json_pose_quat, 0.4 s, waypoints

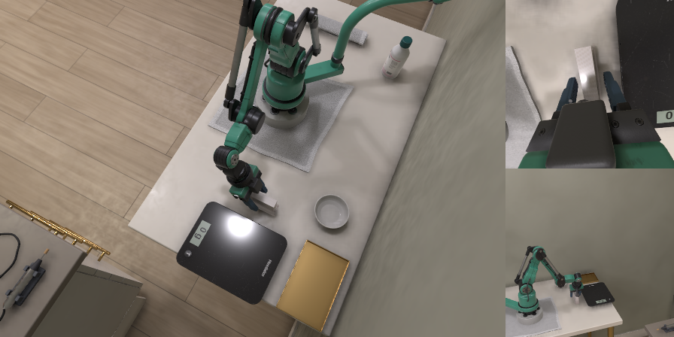R 247 -150 42, 28 29 -91, 71 -70 0, 40. Camera 498 -239 864, -37 11 -92, 30 95 0
{"arm": {"position": [0.247, -0.150, 0.042], "rotation": [0.082, -0.902, -0.378, -0.191], "gripper": 0.040}}

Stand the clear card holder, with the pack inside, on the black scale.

{"arm": {"position": [0.247, -0.150, 0.051], "rotation": [0.079, -0.904, -0.374, -0.194], "gripper": 0.018}}
